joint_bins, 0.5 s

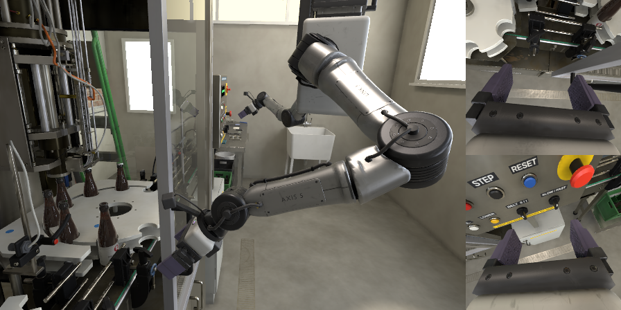R joints 27 35 34 66 50 -72 128, 563 -669 1311, 79 9 -61, 14 -99 3, 82. L joints -58 43 32 110 46 -24 14, 240 597 1184, 69 16 -71, 25 -97 3, 94. Torso joints 746. Base. Camera -57 1025 1555, 36 -89 -28, -92 -38 3

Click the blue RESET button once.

127 128 128 129 128 128 128 254 128 128 128 128 128 128 128 255 128 128 128 128
